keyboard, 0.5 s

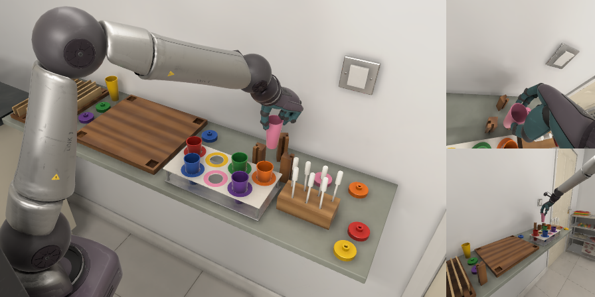R 127 569 808, -8 98 19, 85 -3 52, 36, tips 15 20 124, 24 71 125, 6 71 126, -10 42 56, -22 42 51. Base. Camera 762, 0 63 78, 100 1 0

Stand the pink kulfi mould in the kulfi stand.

> a61 r20 s27 q20 x15 ring 0 2 -1
